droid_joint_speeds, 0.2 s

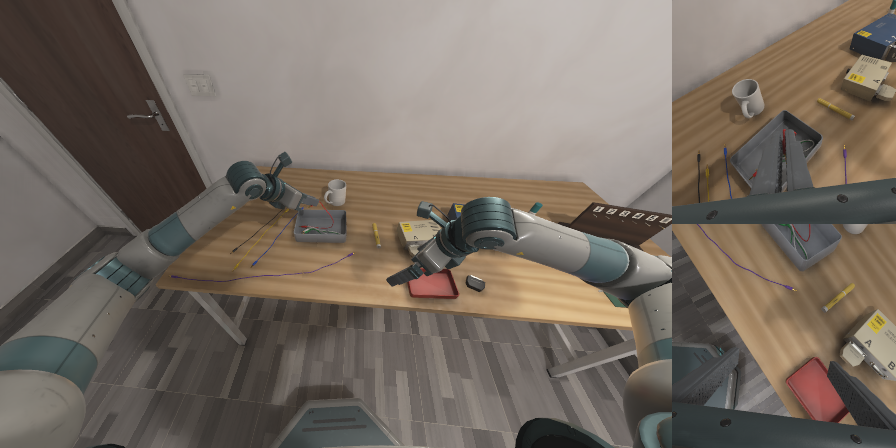R joints 54 56 -57 143 -117 91 36, 471 -213 170, 32 21 -92, 64 -76 6, 128. L joints 55 32 -53 108 -128 68 17, 708 46 204, 53 -52 -68, -70 -71 0, 6. Torso joints 705. Base. Camera 136 -5 673, 70 -3 -71, -4 -100 0

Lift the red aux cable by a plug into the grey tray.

[0.00, 0.00, 0.00, 0.00, 0.00, 0.00, -0.01, 0.00, -0.30, 0.12, -0.05, -0.20, -0.04, -0.39, -0.31, 1.00, 0.000, 0.000, 0.000, 0.00]
